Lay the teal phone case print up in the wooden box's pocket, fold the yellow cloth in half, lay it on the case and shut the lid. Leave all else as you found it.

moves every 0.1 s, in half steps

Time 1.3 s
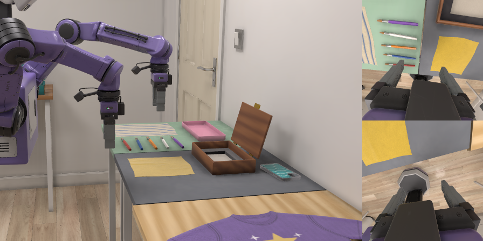C513 R447597592500600500519500402094e400518527 L481585673500600500519500402094e399518686

hold
B500500497
B500500488
B500500474
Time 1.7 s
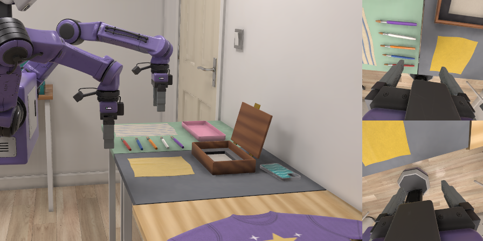C513 R446597590500600500517500401094e399518526 L482585670500600500517500401094e400518686

R499500498 L501500497 B500500461
B500500449
R498500497 L499500496 B500500439
B500500430
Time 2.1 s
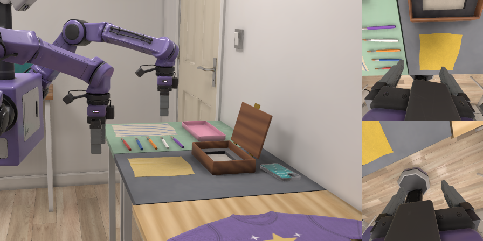C513 R440597576500600500502500400094e385518520 L487585650500600500502500400094e407518678

B500500424
R499500498 L501498497 B500500420
B500500417
B500500417
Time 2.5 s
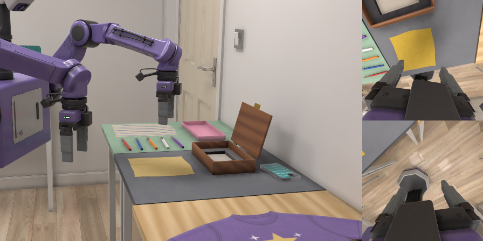C513 R427597556500600500480500402094e361518514 L489585617500600500480500402094e418518663

B500500419
B500500424
L498500501 B500500430
B500500439
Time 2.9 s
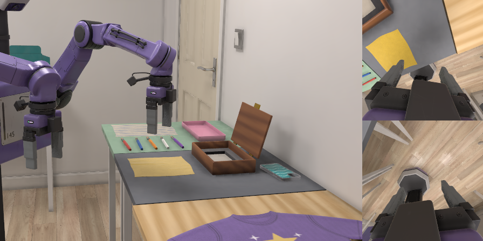C513 R410597540500600500460500408094e337519513 L485585587500600500460500408094e424518647

B500500449
B500500460
L502500503 B500500473
B500500486
